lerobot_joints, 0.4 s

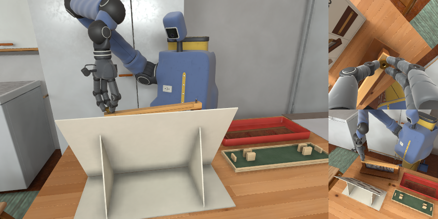R joints 139 21 -120 102 -72 42 -84, 719 -73 1042, -1 0 -100, -37 -93 1, 14, tips 0 -20 176, 15 17 178, -15 16 177. Torso joints 450. Base. Camera 1318 403 1283, -87 -36 -33, -37 93 -2
{"j1.pos": 139.2, "j2.pos": 21.4, "j3.pos": -120.4, "j4.pos": 101.5, "j5.pos": -72.3, "j6.pos": 42.3, "j7.pos": -84.2, "grip.pos": 9, "thumb_x.pos": 0.0, "thumb_y.pos": -20.1, "thumb_z.pos": 176.2, "index_x.pos": 15.2, "index_y.pos": 17.2, "index_z.pos": 177.6, "middle_x.pos": -15.2, "middle_y.pos": 15.8, "middle_z.pos": 176.9, "t1.pos": 449.8, "forward.pos": 0.0, "left.pos": 0.0, "turn_left.pos": 0.0}

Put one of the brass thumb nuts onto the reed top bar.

{"j1.pos": 135.6, "j2.pos": 23.1, "j3.pos": -115.2, "j4.pos": 100.8, "j5.pos": -77.8, "j6.pos": 40.0, "j7.pos": -40.0, "grip.pos": 0, "thumb_x.pos": 0.0, "thumb_y.pos": -5.4, "thumb_z.pos": 170.6, "index_x.pos": 15.2, "index_y.pos": 4.0, "index_z.pos": 172.9, "middle_x.pos": -15.2, "middle_y.pos": 7.2, "middle_z.pos": 174.0, "t1.pos": 449.9, "forward.pos": 0.0, "left.pos": 0.0, "turn_left.pos": 0.0}
